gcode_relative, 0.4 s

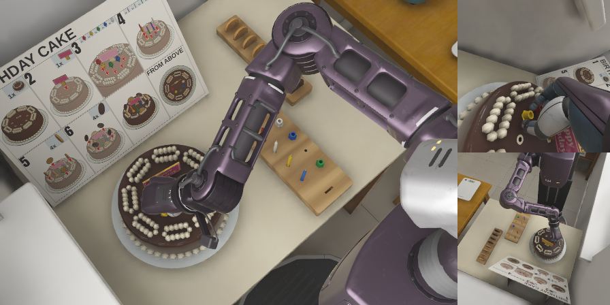R 415 112 113, 13 -8 -99, 75 66 4, 9, tips 12 24 104, 12 55 105, 5 36 62, -8 34 54, -18 33 49. Base. Camera 140 213 991, 28 -28 -92, -72 -70 -1

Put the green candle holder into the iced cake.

G91 G1 X-11.5 Y-27.4 Z22.2 A0.5 B0.4 C3.4 S11.7
M100 (index) 0.3 1.3 0.1
M100 (ring) 0.0 -0.2 1.0
